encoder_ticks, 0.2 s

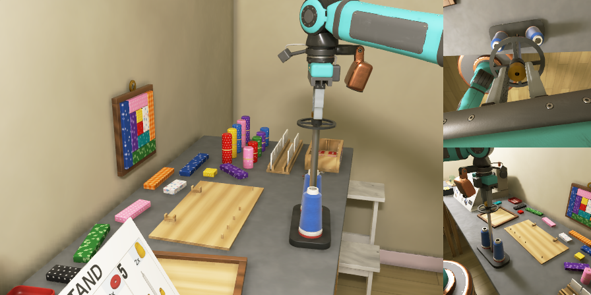R joints 21 -15 99 0 96 130, 460 -155 308, 0 0 -100, 48 -88 0, 27. Base. Camera 30 867 572, 54 -78 -31, -82 -57 0
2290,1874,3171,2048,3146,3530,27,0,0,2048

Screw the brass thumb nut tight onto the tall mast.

2290,1874,3171,2048,3146,3530,44,0,0,2048
